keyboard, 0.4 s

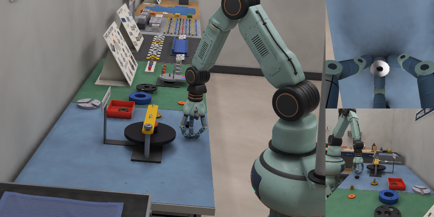R 165 770 1747, -1 100 0, -89 -1 46, 25, tips 0 -21 146, 18 11 146, -17 10 146. Base. Camera 1648, 2 36 93, 100 -6 0

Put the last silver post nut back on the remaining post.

> a2 r20 q2 x15 index 0 0 1
